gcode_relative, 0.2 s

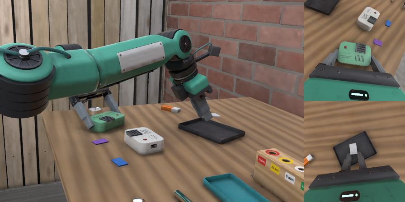R 888 -126 906, 51 8 -86, 14 -99 -1, 21. L 644 -20 872, 40 -55 -74, -81 -58 -1, 96. Camera 491 -905 1171, 30 92 -26, 95 -30 4

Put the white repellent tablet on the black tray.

T1 G91 G1 X0.9 Y-0.8 Z-4.5 A0.0 B0.0 C-0.4 S0.1
T2 G91 G1 X0.0 Y0.0 Z0.0 A0.0 B0.0 C0.0 S85.7
